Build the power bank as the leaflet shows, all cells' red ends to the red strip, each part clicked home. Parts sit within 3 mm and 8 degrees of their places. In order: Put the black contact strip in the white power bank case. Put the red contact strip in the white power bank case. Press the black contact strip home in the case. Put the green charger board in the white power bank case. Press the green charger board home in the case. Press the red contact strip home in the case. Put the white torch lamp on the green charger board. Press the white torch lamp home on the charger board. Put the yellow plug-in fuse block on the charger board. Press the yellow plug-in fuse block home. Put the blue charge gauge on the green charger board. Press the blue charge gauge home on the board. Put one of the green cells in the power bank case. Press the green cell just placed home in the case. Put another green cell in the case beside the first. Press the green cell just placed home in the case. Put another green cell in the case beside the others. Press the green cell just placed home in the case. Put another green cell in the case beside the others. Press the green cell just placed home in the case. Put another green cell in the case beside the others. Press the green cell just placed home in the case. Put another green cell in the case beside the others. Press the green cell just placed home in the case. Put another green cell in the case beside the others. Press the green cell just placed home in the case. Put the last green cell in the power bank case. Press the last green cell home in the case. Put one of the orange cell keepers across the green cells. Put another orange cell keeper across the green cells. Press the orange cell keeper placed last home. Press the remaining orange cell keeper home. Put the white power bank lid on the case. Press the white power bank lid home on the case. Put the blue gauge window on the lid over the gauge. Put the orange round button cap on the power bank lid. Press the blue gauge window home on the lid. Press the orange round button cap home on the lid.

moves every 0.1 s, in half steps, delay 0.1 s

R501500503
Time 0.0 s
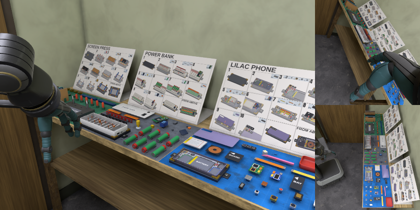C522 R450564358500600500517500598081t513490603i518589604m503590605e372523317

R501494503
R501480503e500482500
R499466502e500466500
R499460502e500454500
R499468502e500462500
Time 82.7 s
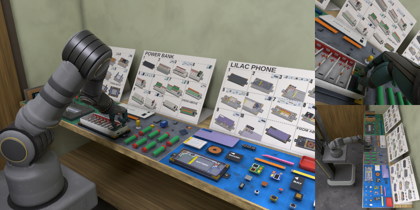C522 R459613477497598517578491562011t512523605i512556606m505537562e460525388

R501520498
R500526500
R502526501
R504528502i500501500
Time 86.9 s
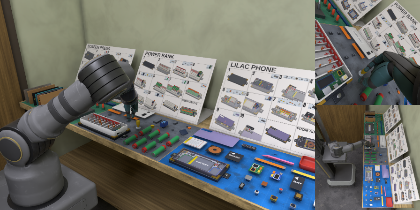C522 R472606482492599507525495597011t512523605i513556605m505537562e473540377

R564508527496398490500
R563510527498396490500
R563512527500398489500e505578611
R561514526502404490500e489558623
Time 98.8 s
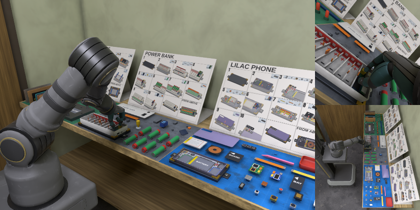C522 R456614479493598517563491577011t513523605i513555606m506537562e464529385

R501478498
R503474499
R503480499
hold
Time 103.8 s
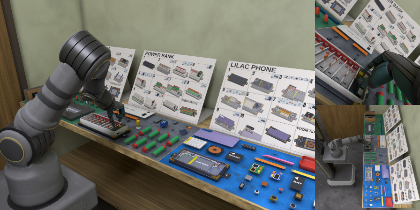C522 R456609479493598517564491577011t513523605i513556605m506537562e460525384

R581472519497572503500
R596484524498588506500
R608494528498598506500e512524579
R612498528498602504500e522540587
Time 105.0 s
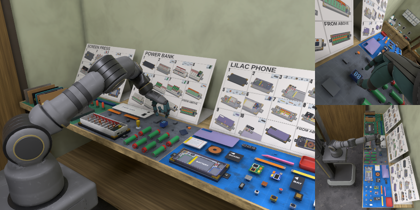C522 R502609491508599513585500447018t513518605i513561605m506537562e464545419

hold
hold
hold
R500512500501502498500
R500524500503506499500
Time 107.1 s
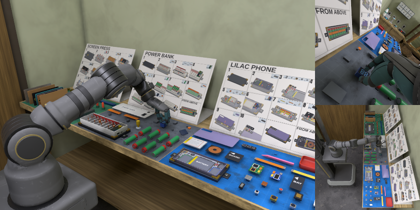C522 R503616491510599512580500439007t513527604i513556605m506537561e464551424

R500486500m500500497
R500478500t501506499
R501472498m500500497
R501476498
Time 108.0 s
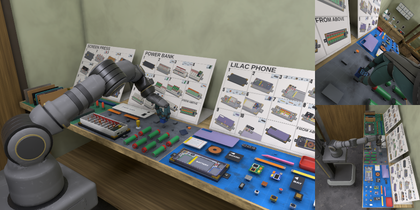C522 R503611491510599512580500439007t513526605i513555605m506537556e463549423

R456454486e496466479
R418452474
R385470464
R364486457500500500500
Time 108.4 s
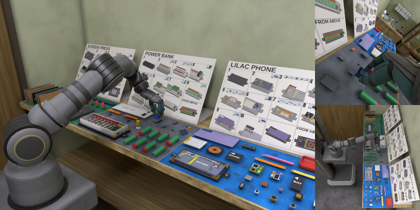C522 R495605488510599513580500440007t513526605i513555605m506537556e462544420

R355496454e476450475
R355498454500500500500e476458481
R358502455e474468489
R374508460e475476498
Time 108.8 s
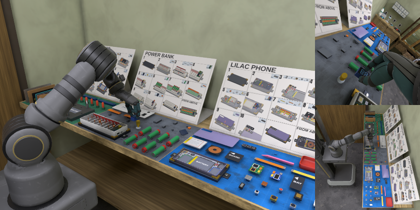C522 R471604481511599513580499440007t513526605i513555605m506537556e458535416

R395518466e480488507
R431528477
R463536489
R486538496
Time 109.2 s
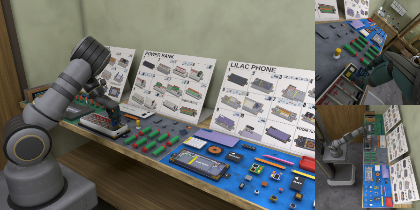C522 R454608476511599513580499440007t513526605i513555605m506537556e455532416

R496534500
R499528502
R499520502
hold
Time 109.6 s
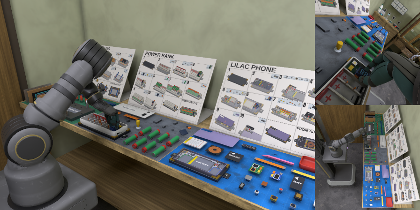C522 R453613476510599513580499440007t513526605i513555605m506537556e455534419

hold
R502504501
hold
hold
Rt500503499i500497499
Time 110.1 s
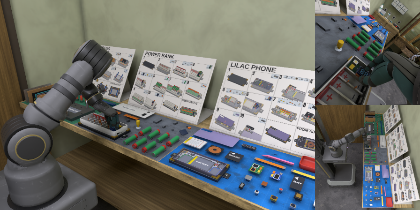C522 R453614476510599513580500440006t513527605i513555605m506537556e455534419

Rt500499500i500499500
Ri500501500
Rt500498500i500501500
Rt500497500i500502500
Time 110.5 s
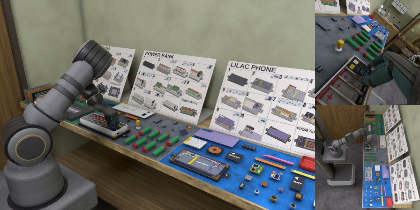C522 R453614476510599513580500440008t513527604i512557605m506537556e455535419

Rt500496501i500502500
Rt500495501i500502500
Rt500495501i500501500
Rt500495501i500498500
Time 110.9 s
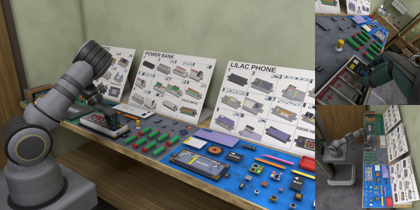C522 R453614476510599513580500440011t513524605i512559605m506537556e455535419

Rt500496500
R503494499t500499500
R503486499t500499500m500500502
R499478502504500502500i500501500m500499503
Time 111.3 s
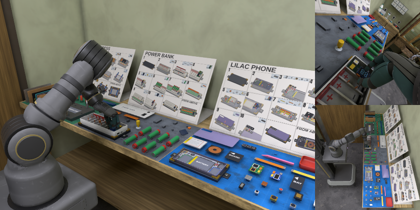C522 R453614476510599513580500440015t513520605i512558605m506537556e455535420

R494472504506500507500m500498504e504490486
R490470509510500513500t500500499m500499503
R486468513512500518500
R486474513511502515500m500501501
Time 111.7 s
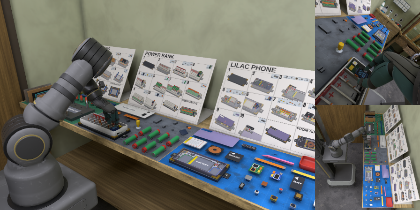C522 R452610477506598516579505440014t513520605i512559605m506535560e455533417

Rm500501501
R497494503502500505500m500501501
R500498500m499500502
Rm499501502
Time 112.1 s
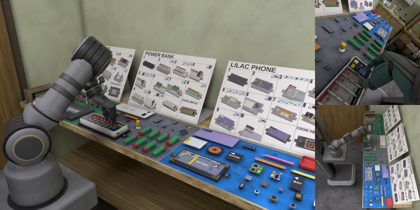C522 R450607479500598520579512440015t513520604i512559605m506536561e456532415

hold
R500502500
R500510500
R500522500
R500528500
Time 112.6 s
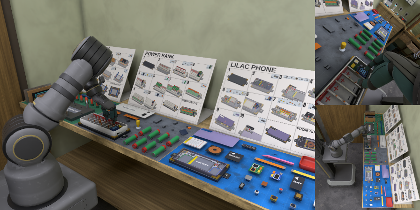C522 R450607479500598520579512440015t513520604i513559605m505537563e456532415

R500528500
R500522500
R500520500
R500522500
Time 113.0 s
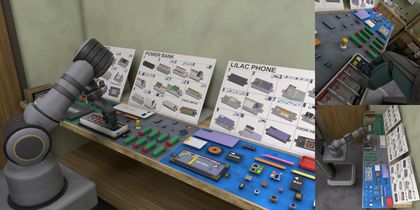C522 R449612479500598520579512440015t513520604i513559605m505537563e456533417

R499526502e508516508
R499526502
R499526502
hold
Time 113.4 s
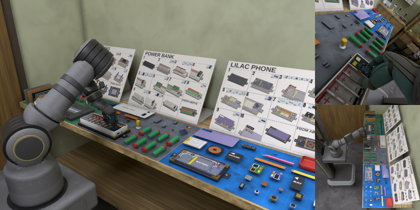C522 R450612478502598520579511440014t513520604i513557604m505537563e456534417

R498522504i499504502
R497506503i499505503
R496490505i499506503
R498474504i499506502
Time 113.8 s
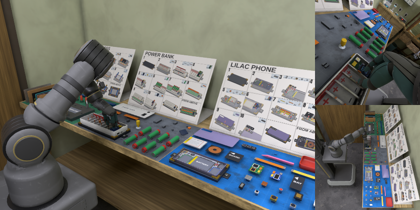C522 R450612478502598519579511440014t513520604i513556604m505537563e456534417

R501464503i499505501
R503466499i500501500
Ri500498499
hold
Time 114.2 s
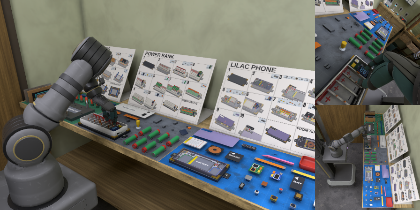C522 R450608479500598520579512440017t513520604i513561606m505537563e455532415

Ri500498499
hold
hold
R500510500
R498518499e508512508
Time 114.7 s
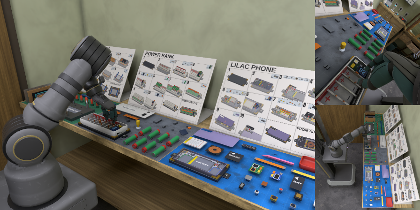C522 R450607479500598520579512440015t513520604i513558605m505537563e455531415

R496524498
R496524498
R498520499
R500514500
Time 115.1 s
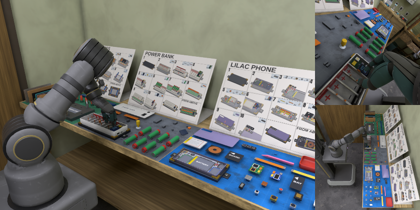C522 R449611478500598520579512440015t513520604i513558605m505537563e456533416

R502508501
R506502501
R508502501
hold
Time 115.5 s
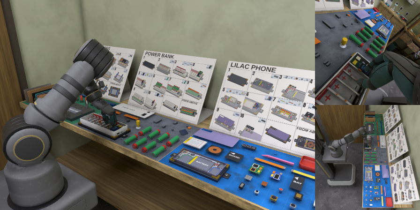C522 R449612479500598520579512440015t513520604i513557605m505537563e456534417

R506496502i500502501
R504488502
R502474501
R501466498
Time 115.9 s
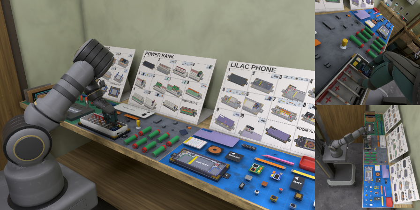C522 R450611479500598520579512440015t513520604i513559606m505537563e456534417

R499472497
hold
Ri500499499
hold
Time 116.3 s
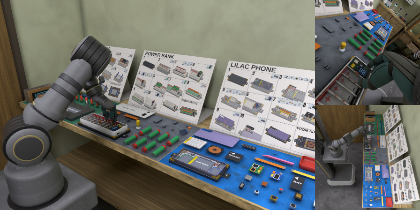C522 R450607479500598520579512440015t513520604i513558605m505537563e455531415

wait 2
Rt500499501i500502501
Rt500493502i500510502m500500509
Rt500482502i502520502m499509527
Rt500475499i502523499m498535539
Rt500477497i502520497m499546532
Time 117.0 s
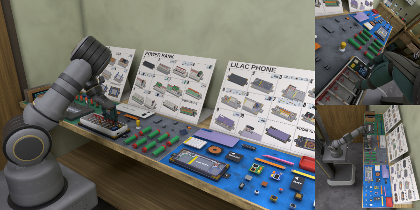C522 R450607479500598520579512440037t513508606i514574608m504540582e455531415

Ri503511497m500542514
Ri503507498m500524502
hold
hold
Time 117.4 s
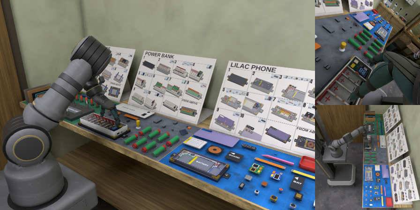C522 R450607479500598520579512440081t513490603i517587605m503587606e455531415

R505500498t500501500i500499500m500500499
R521500485496500500500t500506502i500494501m500494500e511502489
R544500469489500500500t500511501i500489500m500488500e516500478
R567502450483500499500t500515501m500487500e520496467
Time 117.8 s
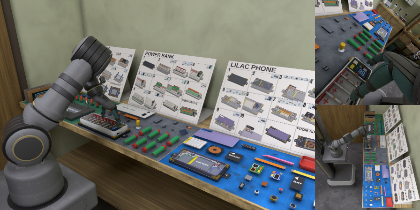C522 R451607477500598519579512440078t513493604i518582607m503585605e456531414

R583504437478500500500i500495498m500488500e521494461
R586512435476498501500t500510499i500493499m500488500e523496462
R580520440478498501500t500510500i500488500m500488500e521502470
R560532456483500499500t500511500i500488500m500493500e520510484
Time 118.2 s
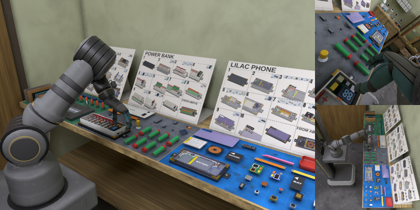C522 R464608467500600507579504439050t513508604i518572605m503569605e459531408

R541540470489500500500t501513498m500496499
R521532485t500499500i500499500m500498500
R509518493t500501500i500498500m500497500
Rt501514497i500489498m500495499
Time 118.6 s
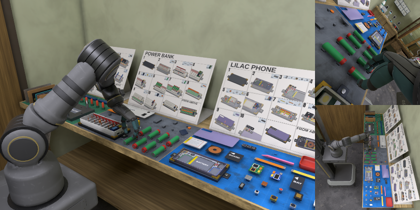C522 R471614462500600501579501439034t513517604i518563605m503563605e462533406

Rt500501500i500499500m500499500
Rt500511498i500493499m500495499
Rt499493501i500505501m500501501
R502508501
